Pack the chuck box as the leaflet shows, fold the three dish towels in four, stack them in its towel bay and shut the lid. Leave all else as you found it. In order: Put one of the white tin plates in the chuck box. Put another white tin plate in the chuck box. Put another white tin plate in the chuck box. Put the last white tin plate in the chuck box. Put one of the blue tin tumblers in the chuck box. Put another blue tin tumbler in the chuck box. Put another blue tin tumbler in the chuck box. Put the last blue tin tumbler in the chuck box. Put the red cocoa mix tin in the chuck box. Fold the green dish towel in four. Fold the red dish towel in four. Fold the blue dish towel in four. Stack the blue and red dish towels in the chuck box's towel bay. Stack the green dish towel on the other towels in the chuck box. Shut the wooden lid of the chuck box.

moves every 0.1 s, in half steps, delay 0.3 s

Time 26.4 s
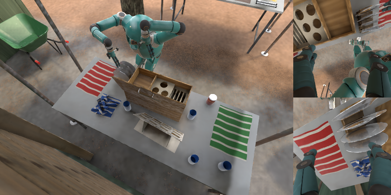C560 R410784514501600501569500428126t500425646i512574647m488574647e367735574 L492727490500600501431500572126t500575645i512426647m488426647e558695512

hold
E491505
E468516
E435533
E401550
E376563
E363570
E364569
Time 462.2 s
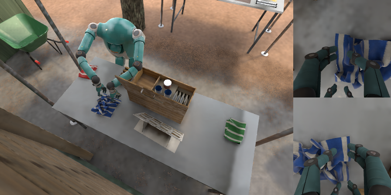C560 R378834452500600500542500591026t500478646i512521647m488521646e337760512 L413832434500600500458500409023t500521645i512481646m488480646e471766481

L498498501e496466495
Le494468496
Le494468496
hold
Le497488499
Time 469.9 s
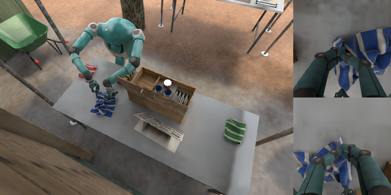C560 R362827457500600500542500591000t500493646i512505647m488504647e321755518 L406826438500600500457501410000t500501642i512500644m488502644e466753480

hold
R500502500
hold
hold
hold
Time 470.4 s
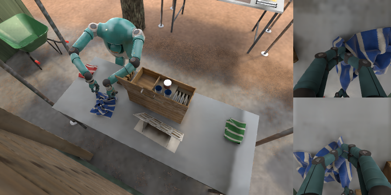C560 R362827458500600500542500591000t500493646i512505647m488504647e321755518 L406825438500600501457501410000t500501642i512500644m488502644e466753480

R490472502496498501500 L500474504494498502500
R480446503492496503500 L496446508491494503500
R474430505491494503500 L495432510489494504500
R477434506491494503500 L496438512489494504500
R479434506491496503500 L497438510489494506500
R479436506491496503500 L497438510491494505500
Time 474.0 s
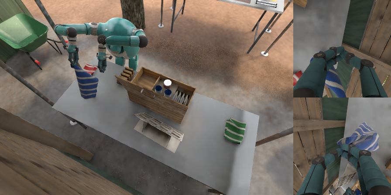C560 R346731460485579440519561577000t500493646i512505647m488504647e304711542 L404736446485579440480439424000t500505642i512497646m488496646e485706492

Li500501500m500501500
Lt500502501i500500499
Lt500496498i500505498m500505498 E500499
Lt500490495i500509496m500510496 E500484
Lt500486493i500512495m500512494 E500456
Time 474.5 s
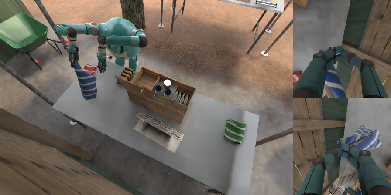C560 R347731460485579440519561577000t500493646i512505647m488504647e304711542 L404736446485579441480439424000t500509645i512494647m488494647e485706492

Lt500488494i500510495m500510495 E500423
Lt500490495 E500398
Li500508496 E500391
Lm500508496 E500405
Lt500491495 E500436
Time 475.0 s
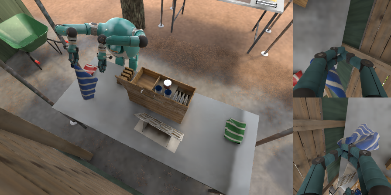C560 R347731460485579440519561577000t500493646i512505647m488504647e304711542 L404736446485579441480439424000t500505643i512499645m488499645e485706492

hold
Li500507496m500507496
Lt500492495
hold
hold
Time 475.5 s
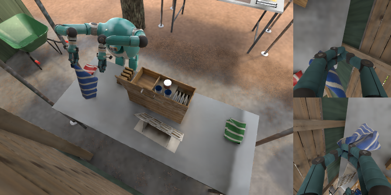C560 R347731460485579440519561577000t500493646i512505647m488504647e304711542 L404736446485579441480439424000t500505643i512499645m488499645e485706492

hold
Lt500492495i500506497m500506497
hold
Lt500495497i500503498m500503498
Lt500502500i500498500m500499500
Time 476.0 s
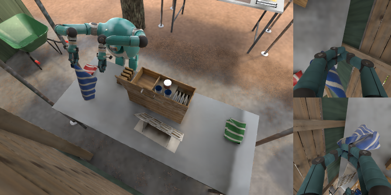C560 R347731460485579440519561577000t500493646i512505647m488504647e304711542 L404736446485579441480439424000t500505642i512500644m488500645e485706492

Lt500505502i500496502m500496502
hold
hold
Lt500496499i500503499m500503499
Lt500490495i500508496m500508496
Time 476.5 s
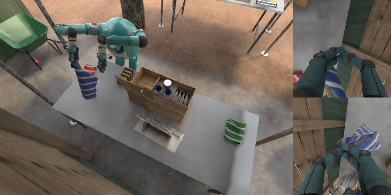C560 R347731460485579440519561577000t500493646i512505647m488504647e304711542 L404736446485579441480439424000t500508643i512497645m488497645e485706492

Lt500487494i500511495m500511495
Lt500490496i500508496m500508496
Lt500498500i500502499m500502499
Lt500504502i500497501m500497501
hold
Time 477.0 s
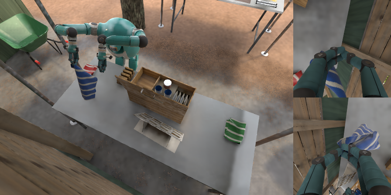C560 R347731460485579440519561577000t500493646i512505647m488504647e304711542 L404736446485579441480439424000t500506642i512499645m488499645e485706492

hold
hold
Lt500494498i500505498m500505498
Lt500488495i500509496m500510496
Lt500487494i500510495m500510495
Lt500492496i500506497m500506497
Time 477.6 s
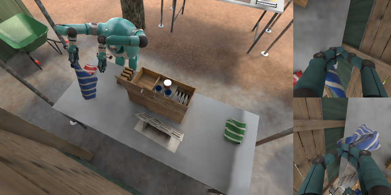C560 R347731460485579440519561577000t500493646i512505647m488504647e304711542 L404736446485579441480439424000t500509644i512497646m488497646e485706492

Lt500499500i500501500m500501500
Lt500503501i500498501m500498501
hold
hold
hold
L494526513495510491500t500502500i500498500m500498500
